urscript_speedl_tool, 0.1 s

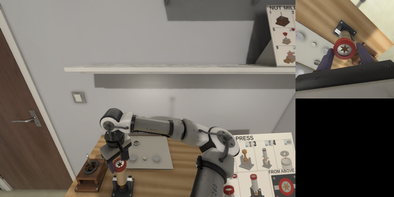R -123 421 290, 0 100 0, -66 0 -75, 61. Base. Camera 606, 0 38 93, 100 0 0

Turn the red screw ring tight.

speedl(in_tool([-0.001, -0.001, 0.006, -0.05, -0.06, 0.95]), a=5)
rq_move(121)
set_base([0.000, 0.000, 0.00])
